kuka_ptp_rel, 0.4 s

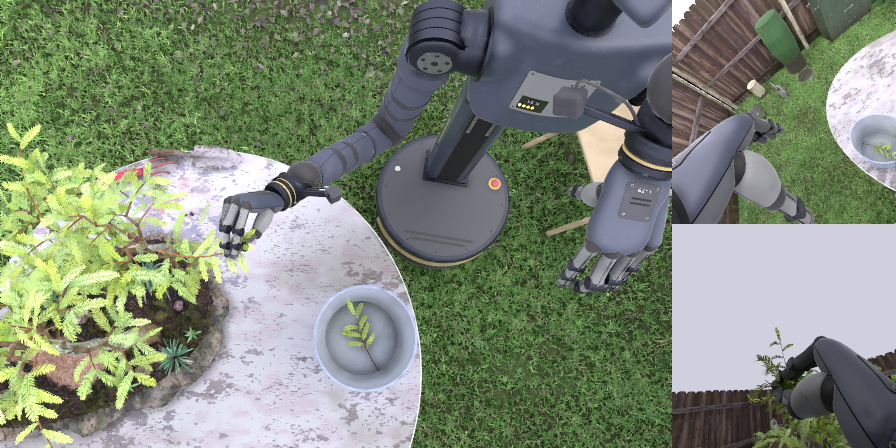R joints 4 7 38 119 -155 5 -163, 499 -516 582, 98 -22 1, -12 -51 85, 0, tips 14 43 122, 22 49 125, 7 51 125, -10 41 57, -22 41 51. L joints 142 9 -87 79 104 -98 71, 439 -41 816, 0 0 -100, -100 0 0, 96, tips 15 12 123, 21 -106 124, 4 -106 125, -13 -107 122, -28 -104 102. Torso joints 863. Camera 612 -308 1429, -22 -5 -97, -17 99 -1

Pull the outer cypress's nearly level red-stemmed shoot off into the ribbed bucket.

R: PTP_REL {A1 -0.54, A2 0.29, A3 -0.62, A4 1.07, A5 0.21, A6 1.00, A7 0.19}
R: SET_thumb({thumb_x 1.3, thumb_y 3.6, thumb_z -2.3})
R: SET_index({index_x 0.3, index_y -1.1, index_z -0.5})
R: SET_middle({middle_x 0.1, middle_y -1.2, middle_z -0.4})
R: SET_ring({ring_x 0.1, ring_y 1.4, ring_z -0.9})
L: PTP_REL {A1 -0.02, A2 0.15, A3 0.01, A4 0.12, A5 0.00, A6 0.01, A7 0.00}
